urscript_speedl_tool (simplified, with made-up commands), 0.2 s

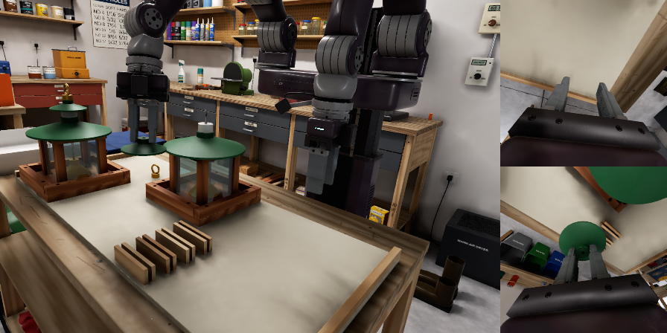R -207 157 639, 2 98 -21, 99 1 12, 25. L 146 204 565, 0 100 0, 52 0 85, 52. Base. Camera 1175, 2 31 95, 100 -7 0

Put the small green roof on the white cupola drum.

right: speedl(in_tool([0.084, 0.095, -0.200, -0.01, 0.02, 0.09]), a=5)
right: rq_move(215)
left: speedl(in_tool([0.000, 0.000, 0.000, 0.00, 0.00, 0.00]), a=5)
left: rq_move(114)
set_base([0.000, 0.000, 0.00])
